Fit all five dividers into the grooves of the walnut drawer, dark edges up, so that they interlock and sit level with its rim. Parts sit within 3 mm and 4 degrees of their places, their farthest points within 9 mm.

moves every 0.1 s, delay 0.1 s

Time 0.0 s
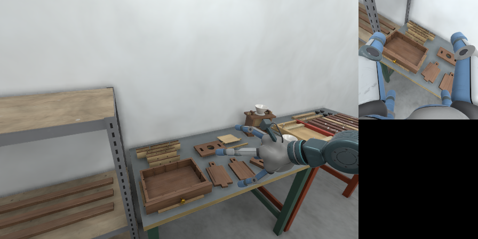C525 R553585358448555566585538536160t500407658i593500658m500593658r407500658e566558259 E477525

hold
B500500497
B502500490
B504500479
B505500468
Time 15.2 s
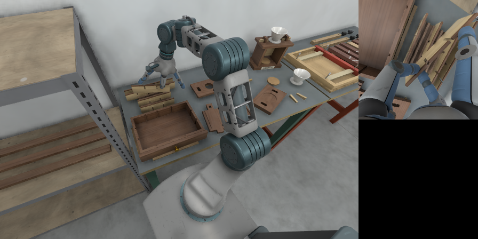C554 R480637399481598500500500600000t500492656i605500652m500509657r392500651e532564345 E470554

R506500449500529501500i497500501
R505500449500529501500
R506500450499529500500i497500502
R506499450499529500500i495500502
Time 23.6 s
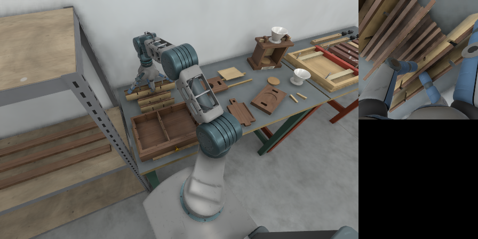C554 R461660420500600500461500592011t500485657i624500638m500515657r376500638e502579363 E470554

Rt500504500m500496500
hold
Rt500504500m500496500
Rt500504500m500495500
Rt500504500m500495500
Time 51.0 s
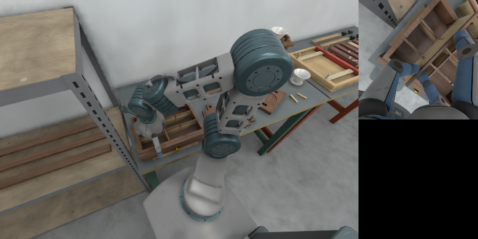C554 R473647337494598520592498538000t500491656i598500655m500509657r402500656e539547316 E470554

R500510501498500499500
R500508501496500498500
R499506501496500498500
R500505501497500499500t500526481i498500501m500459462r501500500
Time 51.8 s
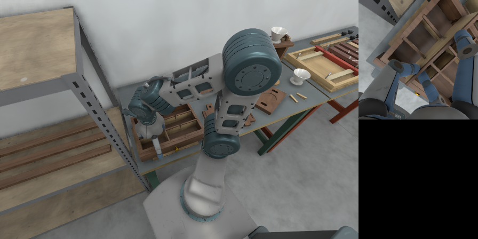C554 R473651337496599516592498538000t500491656i599500655m500509656r403500656e535547317 E470554

hold
R500503501
R500505501498500499500
R500510501497500499500
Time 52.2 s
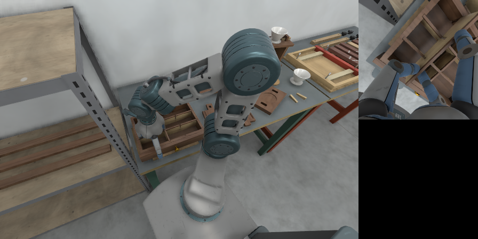C554 R473651337496599515592498538000t500491656i599500654m500509656r403500656e535547317 E470554

R500514501497500499500
R500517501
R500519501498500499500
R500518501e486504500
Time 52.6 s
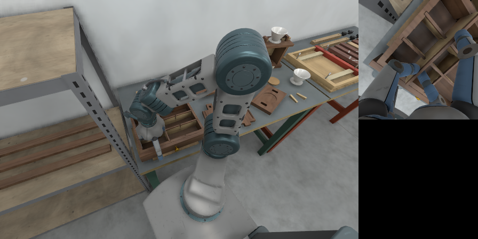C554 R473657337497599514592498538000t500491656i599500654m500509656r403500656e531547317 E470554

R500516500e488505499
R500512500e491504500
R500508501e494503501
hold
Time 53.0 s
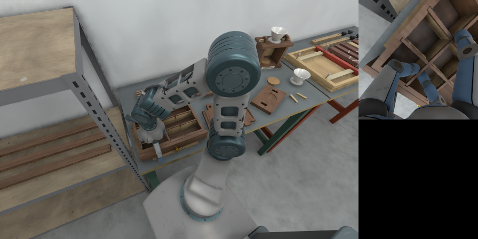C554 R473661337497599514593498538000t500491656i599500654m500509656r403500656e527548317 E470554

hold
R500503501t500520487i498500501m500467473
R500501500t500507496i499500500m500487493
R500500500498500499500t500499500i499500500m500501500
R500497500t500497500i500500501m500503500
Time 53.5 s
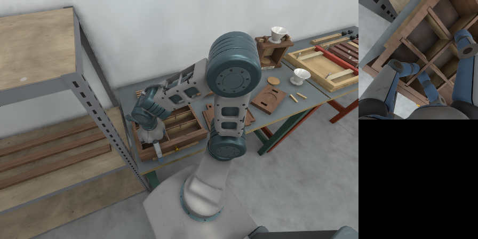C554 R473661337497599514593498538000t500490656i599500654m500509657r403500656e528549316 E470554

R500486501i500500501
R500474501m500501499
R501472503500498500500i501500499m500502500r498500499
R502477507500495500500t500498500i513500492r487500493
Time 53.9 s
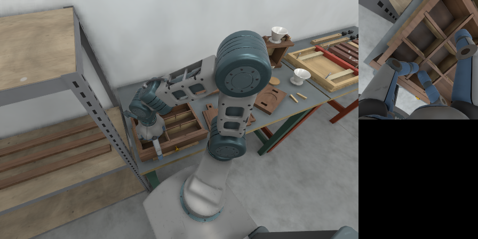C554 R473654337497599512592498538005t500488656i600500655m500512657r403500656e532548316 E470554

R504487518500487500500t500498501i515500491m500503501r485500492
R507495530501478500500t500498501i515500491r485500491
R510499543501468501500t500498501i512500492r486500490
R512500553501461501500i511500492r488500490
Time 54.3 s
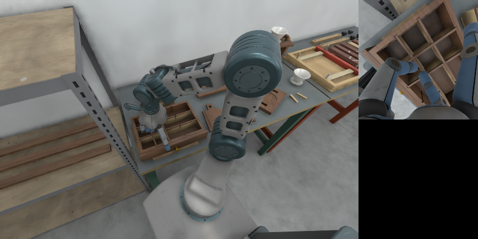C554 R475649347494599512580498560010t500486657i614500646m500514657r388500648e537547315 E470554

R513500558501458502500i508500493r490500492
R514501560501457502500
R514501561501456502500
R514501560501456502500r499500499
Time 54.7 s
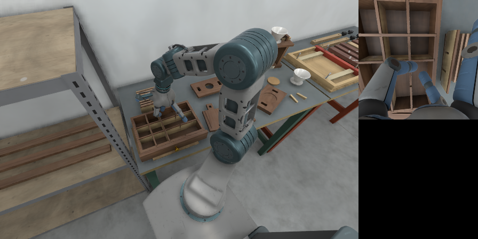C554 R481649372485599505530500595011t500485657i623500639m500515657r377500639e535549322 E470554

R513502556501460502500
R511504549500465502500e495520542
R507509535500474501500e496519534
R505512522500483501500
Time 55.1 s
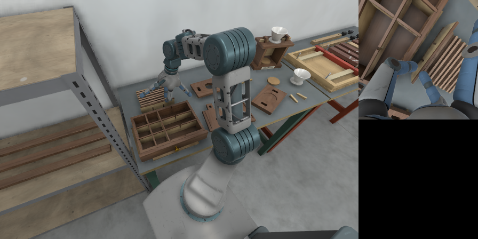C554 R485650394482598495474500596011t500485657i624500639m500515657r376500638e531555340 E470554

R502510511501492501500
R500506504501498500500
hold
hold
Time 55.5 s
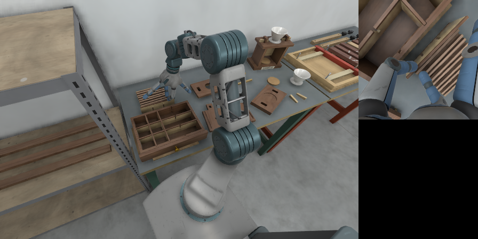C554 R486654398482598493463500593011t500485657i624500639m500515657r376500638e530560347 E470554

R500500500
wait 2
R500502500
R500506500
R500511500
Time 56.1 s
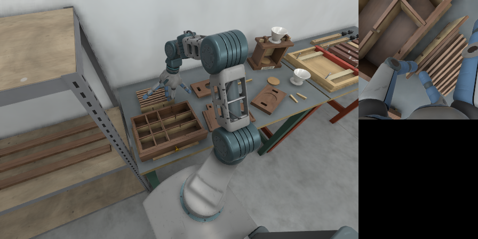C554 R486655398482598493464500593011t500485657i624500639m500515657r376500638e530560346 E470554

R500514500500499501500
R500512499
R500508500500500500500
hold
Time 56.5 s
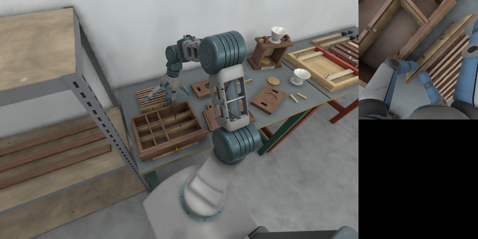C554 R486660398482598493463500593011t500485657i624500639m500515657r376500638e530561348 E470554

hold
R500500500
hold
Rt500504500m500495500
hold
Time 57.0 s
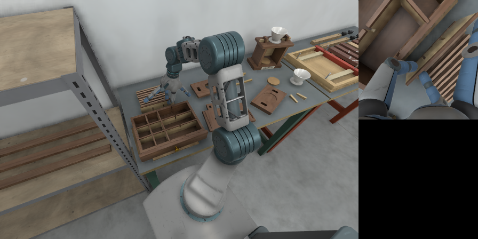C554 R486661398482598493463500593011t500485657i624500639m500515657r376500638e529562348 E470554

Rt500504500m500495500
Rt500504500m500495500
Rt500504498m500492496
Rt500516490i498500502m500475483r503500503
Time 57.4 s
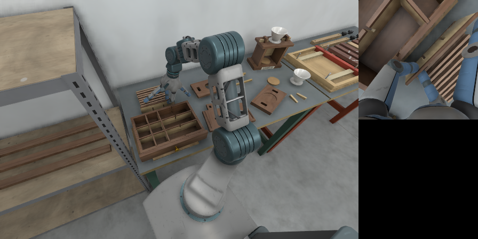C554 R486660398482598493463500593003t500489658i624500639m500511658r376500638e529562348 E470554

Rt500525481i494500505m500462467r506500505
Rt500528478i493500506m500459462r507500506
Rt500528479i493500506r507500506
Rt500527480i493500505m500460464r507500505
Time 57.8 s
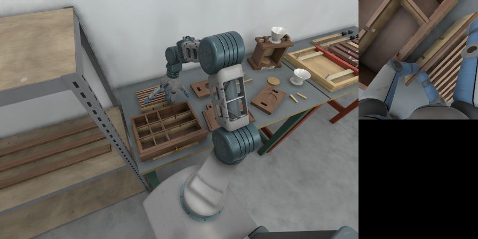C554 R486661398482598493463500593000t500491656i618500643m500508656r382500643e529562348 E470554

Ri493500505r507500505
Ri493500505r507500505
Ri493500505r507500505
R500498500i493500505r507500505
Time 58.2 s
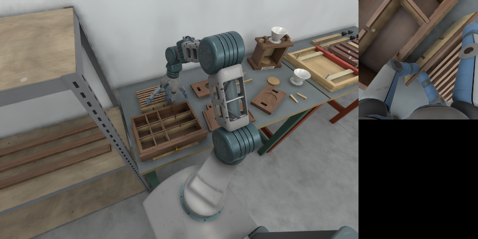C554 R486661398482598493463500593000t500491656i611500649m500508657r389500649e529562348 E470554

R500494500
R500482500i498500501m500460463r502500501
R500469500i503500498r498500499
R500458499
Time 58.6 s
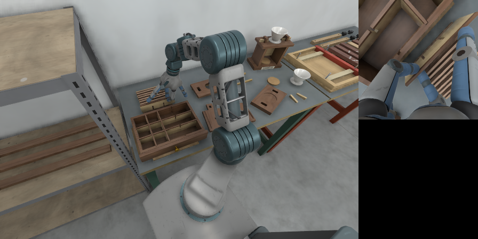C554 R486655398482598493463500593000t500491656i605500653m500508656r395500653e530560347 E470554

R500455498500501500500r500500499
R502465494500505500500r499500499
R505478488500511500500
R510489475499522500500r504500502
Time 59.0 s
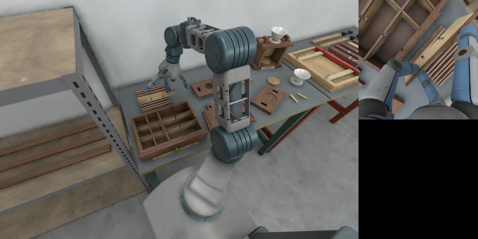C554 R487639396482598495468499595000t500491656i609500651m500508656r393500651e532555341 E470554

R514496463499533501500
R518499453499542501500
R521500447499548500500r505500502
R521500445500550500500
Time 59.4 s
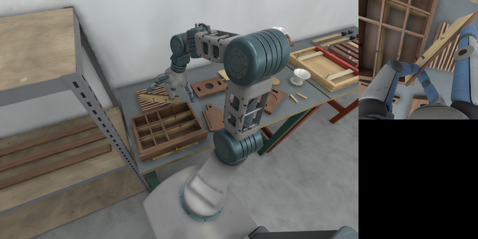C554 R493637380481598504520500598000t500491656i609500650m500508656r397500653e541549324 E470554

R520501445500549500500t500527481r504500502
R519505449499546501500
R517510456499541501500e535505479
R512514468499530500500e521499493
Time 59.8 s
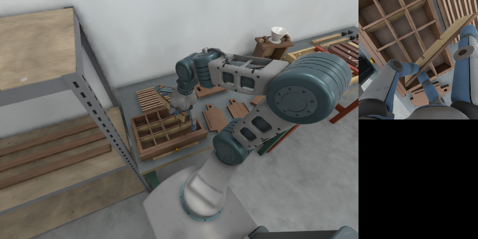C554 R502639358487598517579500561000t500491656i609500650m500508656r401500655e557549301 E470554

R507515479499519499500e506497499
R503511489499510500500e499499499
R500505496e498499499
R499502499
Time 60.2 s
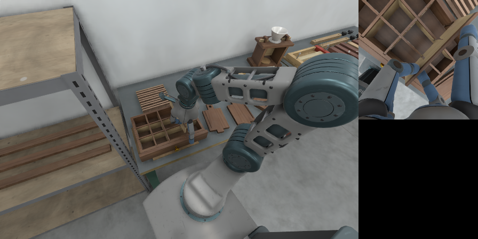C554 R506644350492598519592500538000t500491656i609500650m500508656r401500655e562548299 E470554

hold
hold
hold
R501501500500500499500
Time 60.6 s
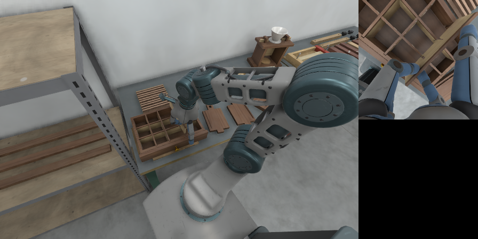C554 R505644350492598519592500539000t500491656i609500650m500508656r401500655e562548298 E470554

R501502500501500498500
R500505500502500497500
R500508500e492498503
R501510500e490498501
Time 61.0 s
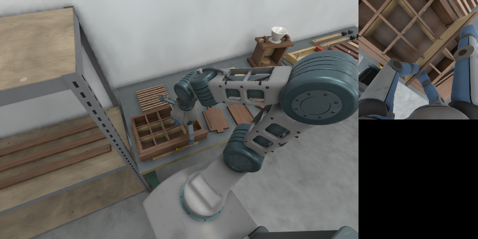C554 R505646350495598521592497539000t500491656i609500650m500508656r401500655e561548300 E470554

R501511500499500499500e491499502
R500510500496500498500e488500506
R499509502494501498500e486501508
R500507501495501498500
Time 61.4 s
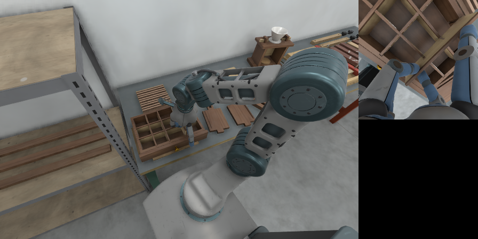C554 R506650350497598517592496539000t500491656i609500650m500508656r402500655e556547301 E470554

R500505501496500498500
hold
hold
hold
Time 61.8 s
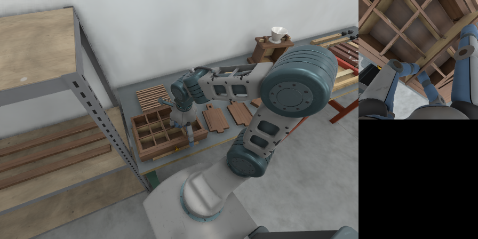C554 R506651350499599513592496539000t500491656i609500650m500508656r402500655e553547303 E470554

R500503500498500499500
R500505501497500499500
R500510501497500499500
R500514501496500499500
R500517501
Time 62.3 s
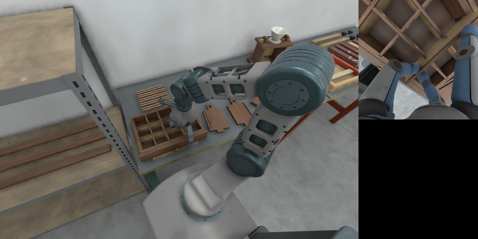C554 R505653351499599512592496539000t500491656i610500649m500508656r402500655e552547305 E470554

R500518501
R500518501498500499500
R499517501497500498500
R499512501
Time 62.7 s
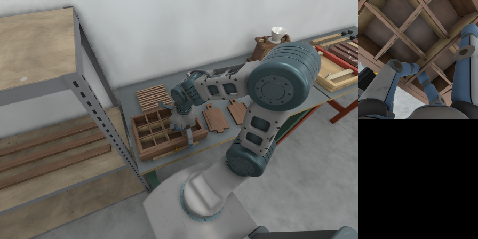C554 R505659351500599510592496539000t500491656i610500649m500508656r402500655e548548308 E470554

R500508501
Rt500526481m500459462r501500500
hold
hold
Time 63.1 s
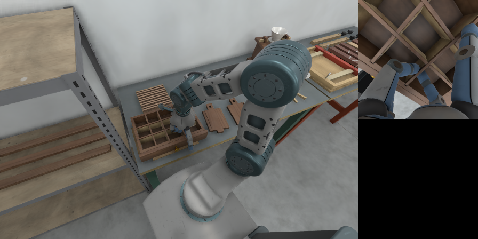C554 R505661351500600509592496539000t500491656i610500649m500508656r402500656e546548310 E470554

R500503500t500514492i499500500m500477484
R500501500t500500501m500501500r499500500
R500501500498500499500t500498500m500502500
R500499500t500496500m500504500
R500494500t500489500i503500498m500511500r493500496
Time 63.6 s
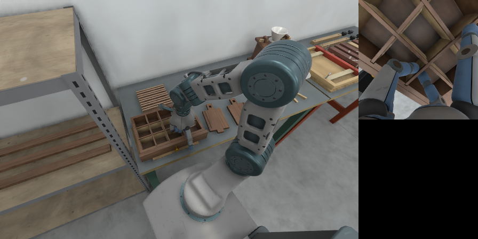C554 R505661351501600508592496539003t500488657i611500649m500511657r402500655e546548310 E470554

R500486500t500474500i506500496m500526499r485500491
R500473500t500472501i510500492m500531500r485500491
R500461501i510500492m500524500r486500490
R501452503i506500495r488500491
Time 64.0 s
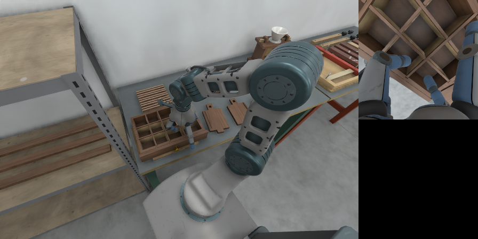C554 R505653351501600508592496539053t500463657i617500644m500535657r389500648e549548307 E470554

R501448507502498500500t500497500i505500495r490500492
R502450518506494500500r492500494
R503457531510491500500
R504469545515487502500
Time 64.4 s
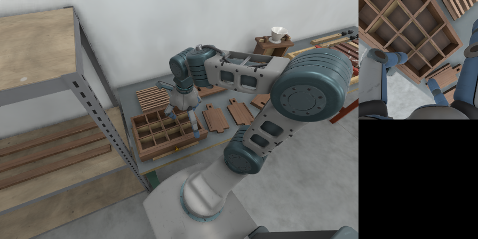C554 R506631356499599514590494544067t500457657i623500639m500543657r377500639e557547301 E470554

R505481555518484503500
R507491559520484504500
R507498558520484505500
R506500549517486506500
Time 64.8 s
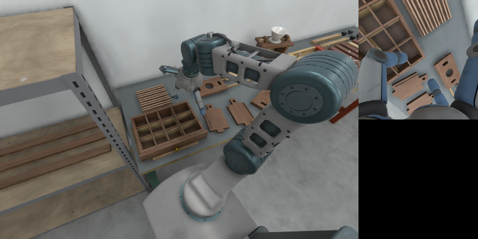C554 R508624380488592537578486561067t500457657i624500638m500543657r376500638e558547300 E470554

R505501538513489505500
R503503524509493504500
R501505512505496502500
R501504504
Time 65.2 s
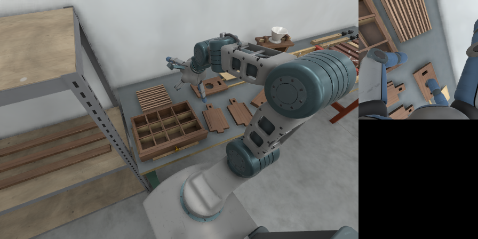C554 R509625394477584548570480569067t500457657i624500638m500543657r376500638e556547301 E470554

hold
R500500501
hold
hold
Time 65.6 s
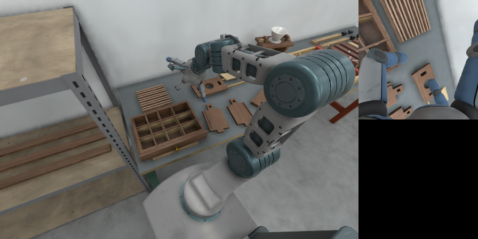C554 R509626395476584549570480569067t500457657i624500638m500543657r376500638e556547302 E470554

hold
hold
hold
hold
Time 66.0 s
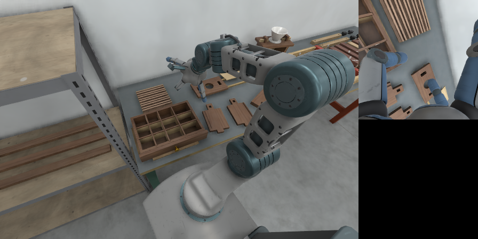C554 R509626395476584549570480569067t500457657i624500638m500543657r376500638e556547302 E470554

hold
hold
hold
hold
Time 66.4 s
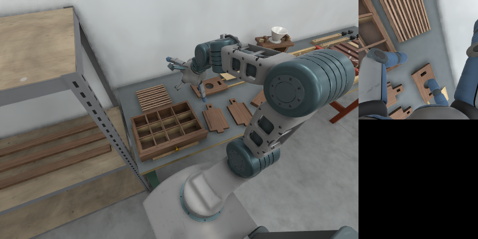C554 R509626395476584549570480569067t500457657i624500638m500543657r376500638e556547302 E470554

done
